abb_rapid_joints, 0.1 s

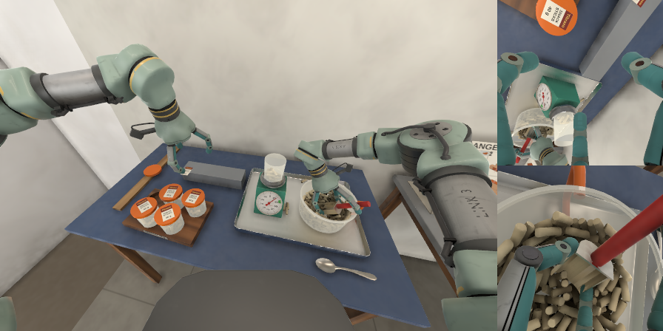R joints 99 27 -128 82 -125 120 40, 490 -332 861, -30 -56 -77, -87 49 -2, 89, tips 0 -11 147, 68 41 144, -53 42 145. L joints 113 41 -95 107 -116 104 80, 517 178 1069, 26 -5 -96, 67 73 14, 96, tips 0 56 147, 49 -28 147, -48 -28 147. Torso joints 325. Base. Head 0 40. Camera 111 0 1369, 76 0 -65, 0 -100 0
T_ROB_R: MoveAbsJ [99.2,26.8,-127.7,82.2,-125.1,120.2,39.6], vmax, fine, tool0;
T_ROB_R: g_MoveTo 89.1;
T_ROB_R: Set_thumb [0.0,-10.7,147.2];
T_ROB_R: Set_index [68.1,40.7,144.1];
T_ROB_R: Set_middle [-53.4,41.6,145.2];
T_ROB_L: MoveAbsJ [113.4,40.5,-94.6,106.8,-115.6,104.4,79.8], vmax, fine, tool0;
T_ROB_L: g_MoveTo 95.8;
T_ROB_L: Set_thumb [0.0,56.0,146.7];
T_ROB_L: Set_index [48.6,-27.8,146.8];
T_ROB_L: Set_middle [-48.3,-27.8,146.8];
Set_torso [324.6];
Set_base [0.0,0.0,0.0];
Set_head [0.0,40.1];

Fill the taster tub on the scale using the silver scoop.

T_ROB_R: MoveAbsJ [98.5,27.3,-124.1,81.7,-124.7,117.5,41.5], vmax, fine, tool0;
T_ROB_R: g_MoveTo 74.1;
T_ROB_R: Set_thumb [0.0,11.7,133.4];
T_ROB_R: Set_index [65.9,30.9,146.2];
T_ROB_R: Set_middle [-48.4,20.5,146.8];
T_ROB_L: MoveAbsJ [113.5,40.5,-94.6,106.9,-115.6,104.4,79.9], vmax, fine, tool0;
T_ROB_L: g_MoveTo 96.5;
T_ROB_L: Set_thumb [0.0,56.3,146.7];
T_ROB_L: Set_index [48.4,-27.6,146.7];
T_ROB_L: Set_middle [-47.9,-27.4,146.8];
Set_base [0.1,0.1,0.0];
Set_head [0.1,40.1];
